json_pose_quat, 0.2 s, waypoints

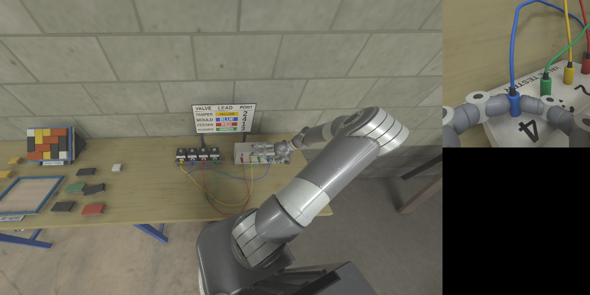R 443 -339 73, 28 47 -84, 39 74 55, 9, tips 0 -19 156, 30 125 157, 0 13 160, -30 126 156. Base. Camera 13 130 834, 62 -23 -75, -34 -94 0
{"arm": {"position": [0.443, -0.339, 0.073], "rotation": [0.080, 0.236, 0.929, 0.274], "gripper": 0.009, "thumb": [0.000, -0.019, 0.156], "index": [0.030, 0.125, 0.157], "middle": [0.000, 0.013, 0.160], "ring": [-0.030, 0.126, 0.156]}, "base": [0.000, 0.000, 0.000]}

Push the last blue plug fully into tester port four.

{"arm": {"rotation": [0.080, 0.237, 0.928, 0.275], "gripper": 0.012, "thumb": [0.000, -0.021, 0.156], "index": [0.030, 0.126, 0.156], "middle": [0.000, 0.015, 0.160]}, "base": [0.000, 0.000, -0.001]}
